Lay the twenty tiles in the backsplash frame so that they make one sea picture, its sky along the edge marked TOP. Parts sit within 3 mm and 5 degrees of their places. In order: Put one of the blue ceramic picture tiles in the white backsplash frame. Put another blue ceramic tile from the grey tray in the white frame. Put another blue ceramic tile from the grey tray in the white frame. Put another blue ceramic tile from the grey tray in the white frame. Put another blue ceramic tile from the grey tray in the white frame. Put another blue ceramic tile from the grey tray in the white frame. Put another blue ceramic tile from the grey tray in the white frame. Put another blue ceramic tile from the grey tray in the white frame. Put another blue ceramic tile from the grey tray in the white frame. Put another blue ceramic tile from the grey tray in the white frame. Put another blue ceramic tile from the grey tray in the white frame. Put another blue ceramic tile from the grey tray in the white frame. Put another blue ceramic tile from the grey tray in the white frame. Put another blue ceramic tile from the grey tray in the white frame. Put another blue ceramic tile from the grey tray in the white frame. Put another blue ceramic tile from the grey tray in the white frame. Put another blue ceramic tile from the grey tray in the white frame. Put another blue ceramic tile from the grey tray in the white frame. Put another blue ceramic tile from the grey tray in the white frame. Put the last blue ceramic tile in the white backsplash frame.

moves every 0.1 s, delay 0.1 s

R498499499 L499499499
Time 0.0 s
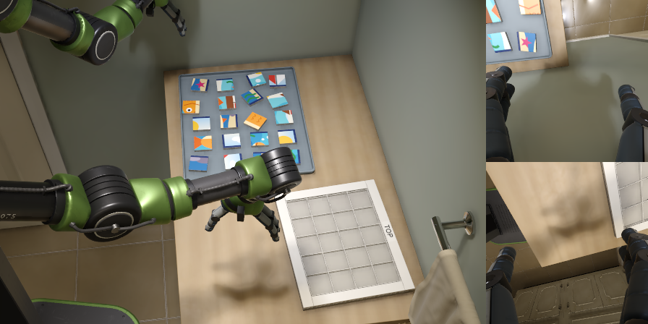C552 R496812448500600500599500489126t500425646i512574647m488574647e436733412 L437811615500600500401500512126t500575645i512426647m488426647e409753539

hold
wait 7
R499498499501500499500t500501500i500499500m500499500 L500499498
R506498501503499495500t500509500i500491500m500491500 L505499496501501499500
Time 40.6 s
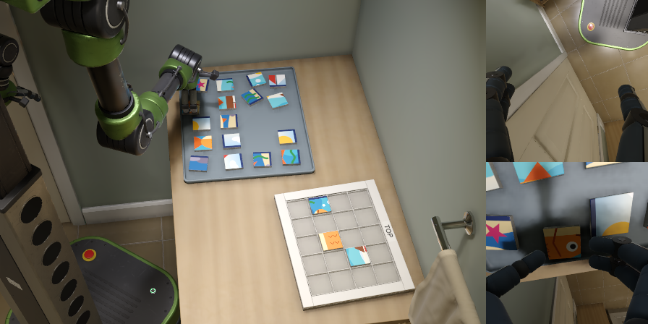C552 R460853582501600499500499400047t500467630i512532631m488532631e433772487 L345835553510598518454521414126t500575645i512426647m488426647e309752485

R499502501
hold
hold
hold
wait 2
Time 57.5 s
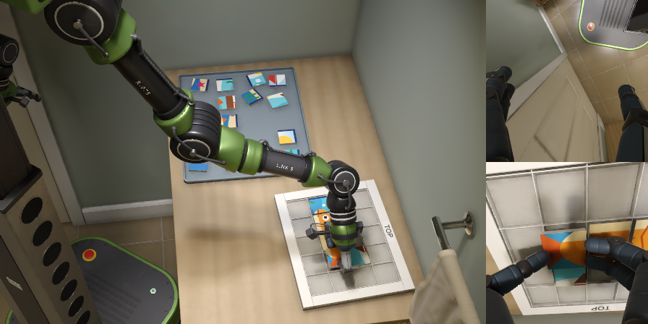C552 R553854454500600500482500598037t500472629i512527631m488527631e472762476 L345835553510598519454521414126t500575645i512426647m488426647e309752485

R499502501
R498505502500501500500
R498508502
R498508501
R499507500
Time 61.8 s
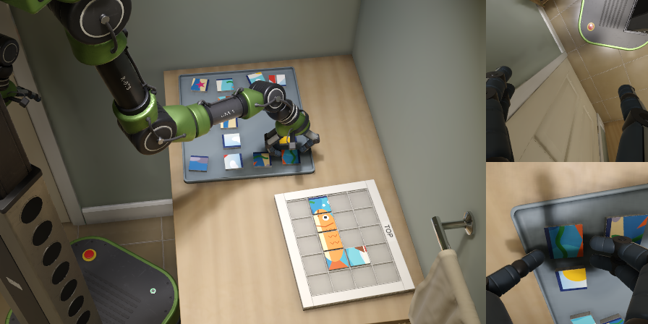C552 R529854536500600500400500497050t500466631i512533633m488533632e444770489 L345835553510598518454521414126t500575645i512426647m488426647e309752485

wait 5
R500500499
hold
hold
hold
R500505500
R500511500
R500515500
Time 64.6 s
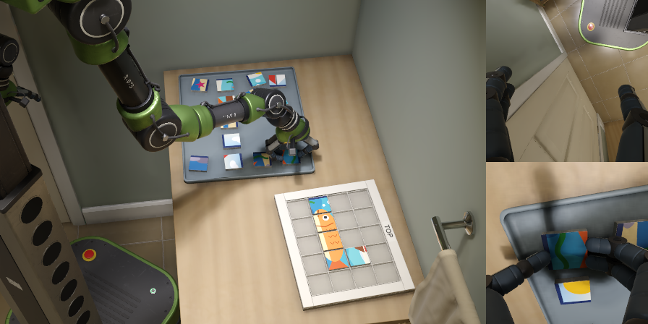C552 R530860536500600500400500497038t500473629i512528631m488528631e447770491 L345835553510598519454521414126t500575645i512426647m488426647e309752485

R499501500500500501500t500505498
Rt500506497i500495498m500494498
hold
hold
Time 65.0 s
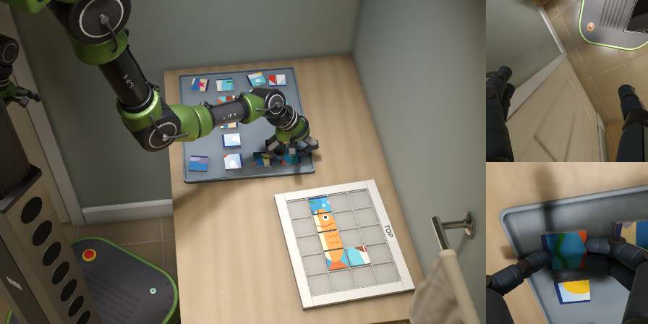C552 R529860536500600500400500497037t500473629i512527631m488527631e447770491 L345835553510598519454521414126t500575645i512426647m488426647e309752485

R500495499
R500489497500501500500
R503481488500504500500
R506475477500510500500
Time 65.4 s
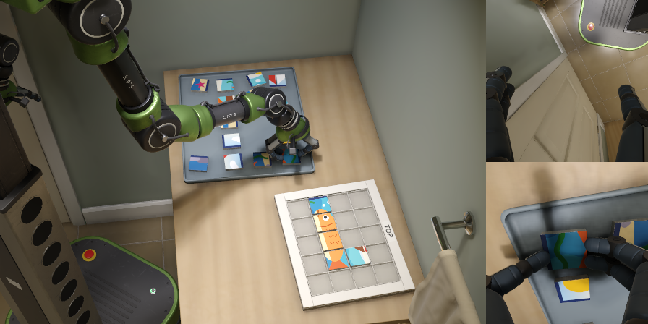C552 R530859536500600500400500498038t500472629i512527631m488527631e447770490 L345835553510598518454521414126t500575645i512426647m488426647e309752485

R512473457500518500500
R516473438500526500500
R521478422500533500500
R523485412499538500500
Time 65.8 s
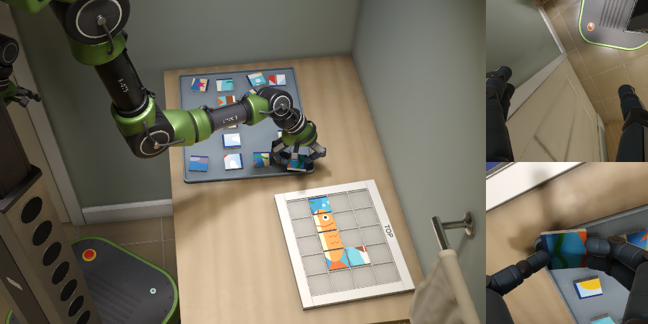C552 R533852525500600500401500513037t500472629i512527631m488527631e444771487 L345835553510598518454521414126t500575645i512426647m488426647e309752485

R525491408499540500500
R526495406499541500500
R526498405499541500500
R526499404499541500500
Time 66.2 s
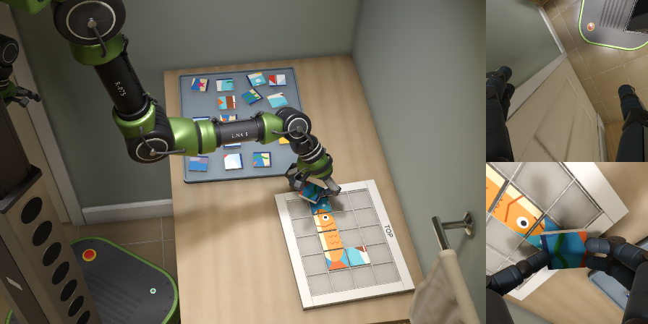C552 R540848498500600501414499551037t500472629i512527631m488527631e445771483 L345835553510598519454521414126t500575645i512426647m488426647e309752485

R526500404499541500500
R526502405499541500500
R525505408499539500500
R523509413498537500500
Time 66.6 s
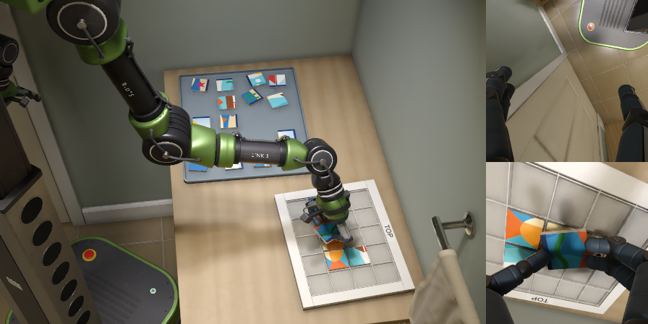C552 R549849465500600501449499586037t500472629i512527631m488527631e456769480 L345835553510598519454521414126t500575645i512426647m488426647e309752485

R519512428498530500500
R514513446498523500500
R508510467499514500500
R504507483
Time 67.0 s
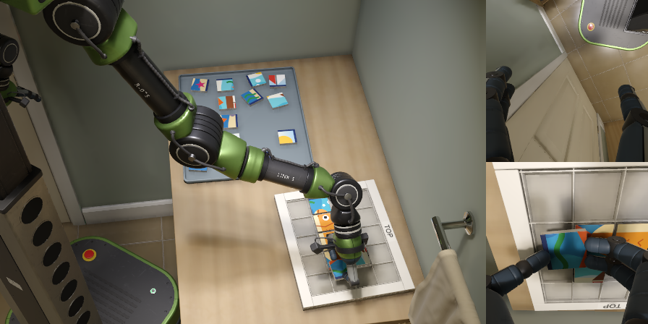C552 R555853443499600501478499598037t500472629i512527631m488527631e472762473 L345835553510598519454521414126t500575645i512426647m488426647e309752485

hold
hold
R499499500499501499500
hold
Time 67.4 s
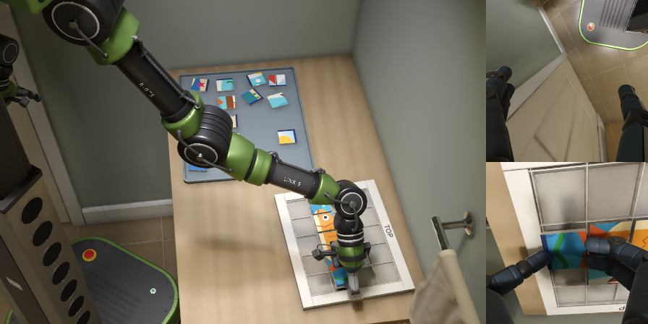C552 R556854441499600500482500598037t500472629i512527631m488527631e477759471 L345835553510598519454521414126t500575645i512426647m488426647e309752485

hold
R499499500500500500500
hold
R498502501
R497504501
R497507501
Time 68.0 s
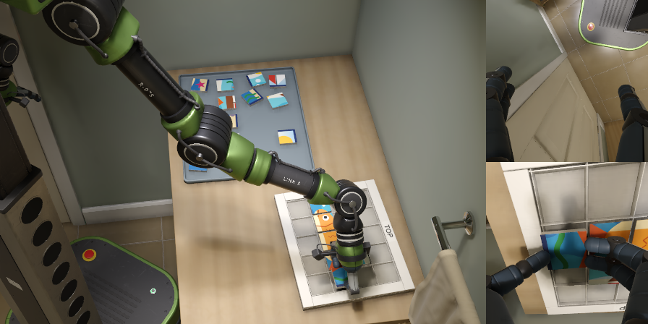C552 R556854441500600500483500598037t500472629i512527631m488527631e477759471 L345835553510598519454521414126t500575645i512426647m488426647e309752485

R498507501
R499507501
R499505500t500505499i500496499m500495499
Rt500502500i500499500m500498500
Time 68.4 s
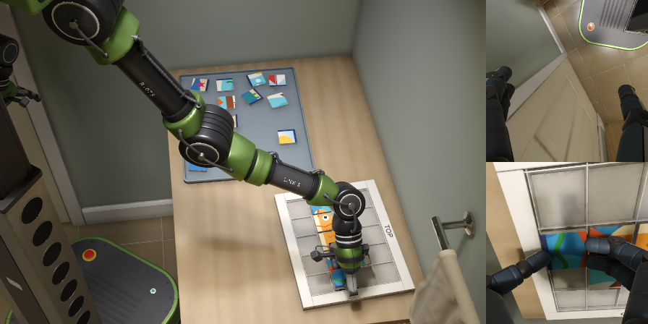C552 R555857441500600500483500598037t500472629i512527631m488527631e478759471 L345835553510598519454521414126t500575645i512426647m488426647e309752485

R499501500t500499500i500501500m500501500
Rt500498500i500503500m500503500
Rt500497500
hold
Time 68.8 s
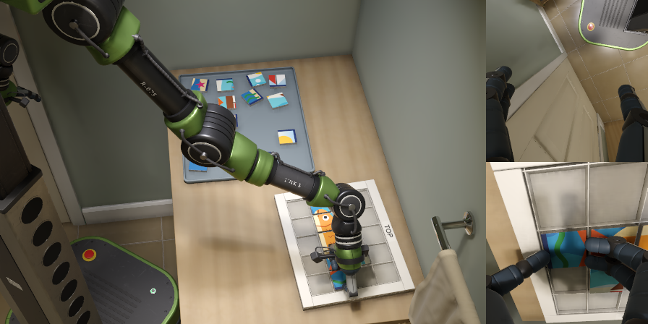C552 R555858441500600500483500598039t500472629i512528631m488528631e479758471 L345835553510598519454521414126t500575645i512426647m488426647e309752485

hold
Rt500499500
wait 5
R499499501
hold
hold
R498494501
R498489503t500496502i500503501m500504501
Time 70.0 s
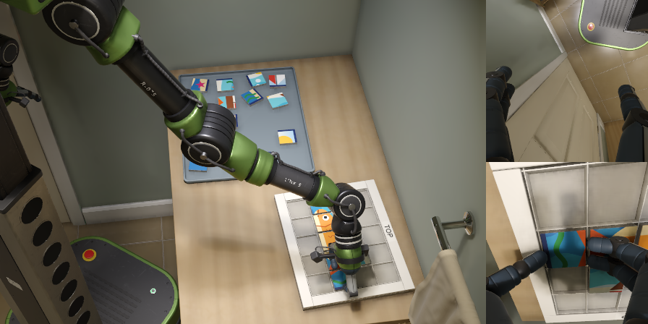C552 R555858441500600500483500598043t500469629i512530631m488530631e479758471 L345835553510598519454521414126t500575645i512426647m488426647e309752485

R495483511500496500500
R491479522500492500500t500497502m500503501
R484477542500484500500i500502501
R478478561500477500500
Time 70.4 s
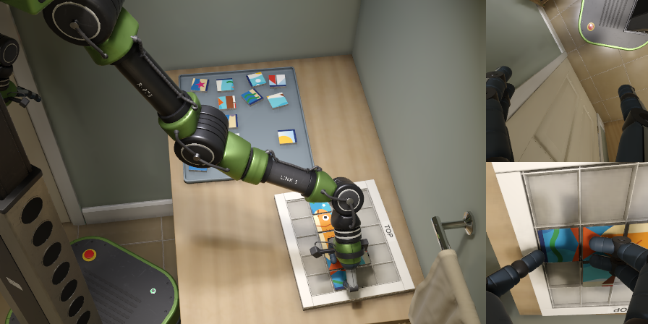C552 R554854444500600500479500598050t500466631i512532632m488533632e473761473 L345835553510598519454521414126t500575645i512426647m488426647e309752485

R472483577500471500500
R469489587501467500500
R467495591501465500500
R466498593501465500500
